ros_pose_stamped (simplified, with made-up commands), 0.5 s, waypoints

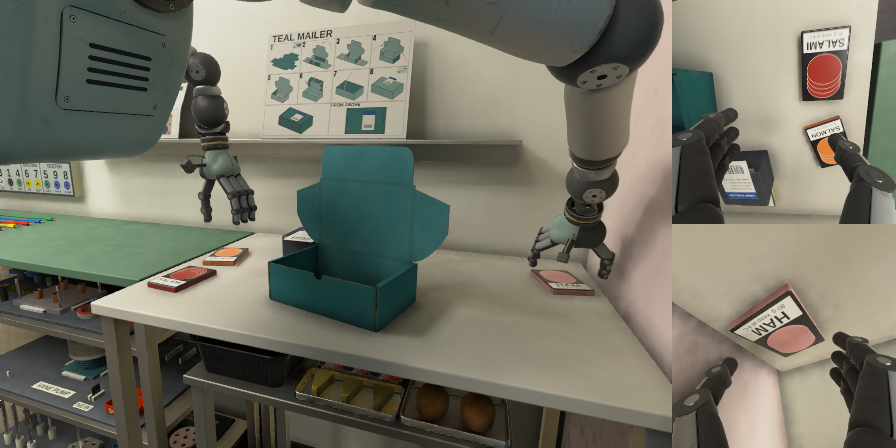R 722 -595 57, 60 -4 -80, 25 96 14, 109, tips 0 -64 145, 23 62 146, 0 62 147, -23 62 147. L 536 131 143, -2 -10 -99, 22 97 -11, 103, tips 0 61 145, 23 -60 147, 0 -60 147, -23 -60 147. Base. Camera -201 -413 315, 92 34 -21, 35 -94 0
right_pose: {position: {x: 0.7221, y: -0.5947, z: 0.0569}, orientation: {x: 0.145, y: 0.937, z: 0.027, w: 0.317}}
right_gripper: {position: 0.1088}
right_thumb: {thumb_x: 0.0000, thumb_y: -0.0641, thumb_z: 0.1450}
right_index: {index_x: 0.0230, index_y: 0.0623, index_z: 0.1464}
right_middle: {middle_x: 0.0000, middle_y: 0.0624, middle_z: 0.1466}
right_ring: {ring_x: -0.0230, ring_y: 0.0622, ring_z: 0.1466}
left_pose: {position: {x: 0.5358, y: 0.1306, z: 0.1428}, orientation: {x: -0.111, y: -0.992, z: 0.053, w: 0.004}}
left_gripper: {position: 0.1033}
left_thumb: {thumb_x: 0.0000, thumb_y: 0.0612, thumb_z: 0.1451}
left_index: {index_x: 0.0230, index_y: -0.0598, index_z: 0.1467}
left_middle: {middle_x: 0.0000, middle_y: -0.0598, middle_z: 0.1467}
left_ring: {ring_x: -0.0230, ring_y: -0.0598, ring_z: 0.1467}
base: {forward: 0.0000, left: 0.0000, turn_left: 0.000}

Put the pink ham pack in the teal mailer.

right_pose: {position: {x: 0.7203, y: -0.5954, z: 0.0249}, orientation: {x: 0.149, y: 0.936, z: 0.027, w: 0.316}}
right_gripper: {position: 0.1089}
right_thumb: {thumb_x: 0.0000, thumb_y: -0.0639, thumb_z: 0.1450}
right_index: {index_x: 0.0230, index_y: 0.0629, index_z: 0.1464}
right_middle: {middle_x: 0.0000, middle_y: 0.0628, middle_z: 0.1465}
right_ring: {ring_x: -0.0230, ring_y: 0.0620, ring_z: 0.1465}
left_pose: {position: {x: 0.5352, y: 0.1300, z: 0.1426}, orientation: {x: -0.111, y: -0.992, z: 0.053, w: 0.004}}
left_gripper: {position: 0.1044}
left_thumb: {thumb_x: 0.0000, thumb_y: 0.0620, thumb_z: 0.1448}
left_index: {index_x: 0.0230, index_y: -0.0602, index_z: 0.1466}
left_middle: {middle_x: 0.0000, middle_y: -0.0602, middle_z: 0.1467}
left_ring: {ring_x: -0.0230, ring_y: -0.0602, ring_z: 0.1467}
base: {forward: 0.0002, left: -0.0001, turn_left: 0.000}
